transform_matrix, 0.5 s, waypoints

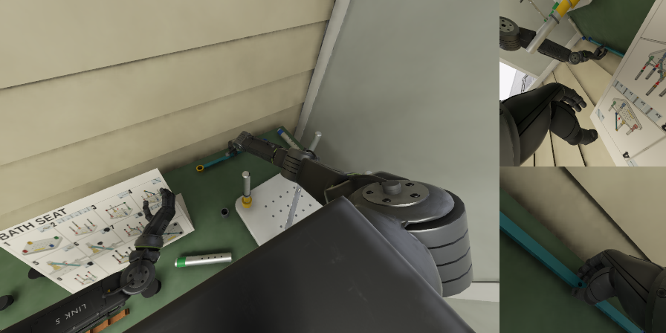R 648 -238 17, 0 0 -100, 100 0 0, 13, tips 13 26 104, 20 52 105, 5 52 105, -8 34 54, -17 32 48. L 438 113 236, 99 13 4, -13 99 2, 42, tips 13 -12 104, 18 -67 105, 4 -67 105, -10 -67 102, -23 -68 92. Base. Camera 116 -35 712, 49 -28 -82, -49 -87 0
right matrix: 0.002 1.000 0.003 0.648 1.000 -0.002 -0.001 -0.238 -0.001 0.003 -1.000 0.017; gripper: 0.013; thumb: 0.013 0.026 0.104; index: 0.020 0.052 0.105; middle: 0.005 0.052 0.105; ring: -0.008 0.034 0.054; little: -0.017 0.032 0.048
left matrix: 0.035 -0.135 0.990 0.438 0.022 0.991 0.134 0.113 -0.999 0.017 0.037 0.236; gripper: 0.042; thumb: 0.013 -0.012 0.104; index: 0.018 -0.067 0.105; middle: 0.004 -0.067 0.105; ring: -0.010 -0.067 0.102; little: -0.023 -0.068 0.092
base: 0.000 0.000 0.000

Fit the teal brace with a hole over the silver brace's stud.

right matrix: -0.004 1.000 0.003 0.648 1.000 0.004 -0.003 -0.238 -0.003 0.003 -1.000 0.049; gripper: 0.000; thumb: 0.015 0.043 0.098; index: 0.018 0.042 0.102; middle: 0.004 0.044 0.102; ring: -0.008 0.034 0.051; little: -0.017 0.032 0.045
left matrix: 0.035 -0.135 0.990 0.438 0.023 0.991 0.134 0.113 -0.999 0.018 0.038 0.236; gripper: 0.043; ring: -0.010 -0.068 0.102; little: -0.023 -0.069 0.092
